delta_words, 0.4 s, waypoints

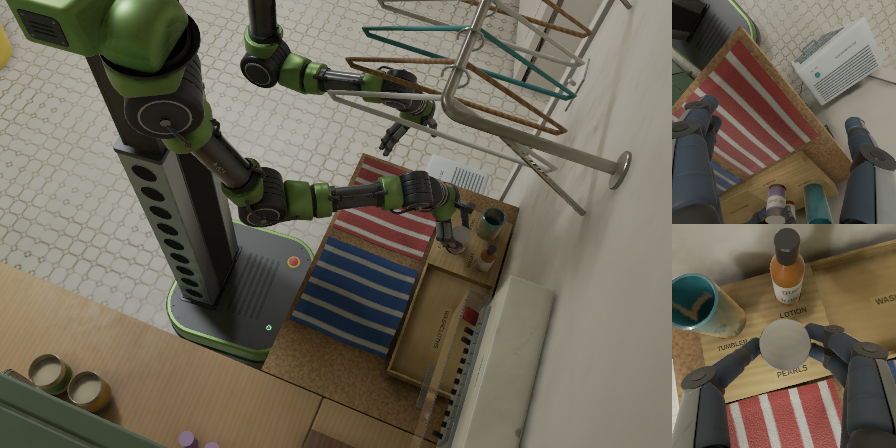R 370 1312 704, 47 83 -31, -54 -2 -84, 42, tips 0 -29 145, 12 29 146, -12 30 146. L 253 1275 963, -2 100 -1, 92 2 39, 126, tips 0 75 145, 12 -74 147, -12 -74 147. Base. Camera 2285, 4 87 48, 100 -4 0

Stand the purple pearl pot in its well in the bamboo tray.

R left 1 down 13 close 15t500509498i500493499m500491498 L right 0 tipaway 0 B500500500
